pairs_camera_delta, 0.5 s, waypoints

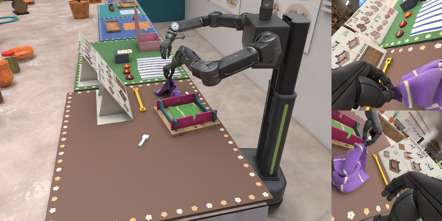R 4 -356 1884, -6 91 42, -54 32 -78, 34, tips 12 16 104, 20 63 105, 5 63 105, -8 33 56, -18 33 50. L 20 -192 1681, -1 85 53, 91 23 -35, 0, tips 16 -39 103, 20 -51 104, 5 -39 105, -8 -36 47, -18 -35 43. Base. Camera 851, -2 -85 -52

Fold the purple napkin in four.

R: position x=+0 y=+0 z=+0 grip=-1 thumb thumb_x=+0 thumb_y=+0 thumb_z=+0 little little_x=+0 little_y=+0 little_z=+0 | L: position x=-26 y=-96 z=-12 rotation rx=+3.0 ry=-1.8 rz=+5.7 thumb thumb_x=+0 thumb_y=-19 thumb_z=-10 index index_x=-1 index_y=+8 index_z=-3 middle middle_x=-1 middle_y=+10 middle_z=-6 ring ring_x=+0 ring_y=+1 ring_z=+0 little little_x=+1 little_y=+1 little_z=+1 | base forward=+0 left=+0 turn_left=+0.0
